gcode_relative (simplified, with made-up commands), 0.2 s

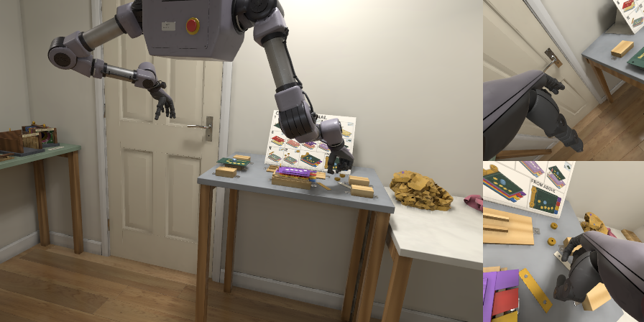R 399 -452 54, 0 6 -100, 88 -47 -3, 16, tips 15 25 108, 23 67 110, 5 44 74, -11 40 66, -27 37 59. L 291 342 216, 0 0 -100, -100 0 0, 96, tips 15 12 123, 26 -105 124, 5 -106 125, -16 -106 122, -40 -102 103. Base. Camera -929 -612 400, 89 39 -24, 42 -90 7

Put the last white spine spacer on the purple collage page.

T1 G91 G1 X4.9 Y-30.7 Z-8.6 A-1.3 B0.5 C-11.7 S16.1
T1 M100 (index) -0.1 1.9 1.0
T1 M100 (middle) 0.0 0.2 1.1
T1 M100 (ring) 0.0 1.0 0.3
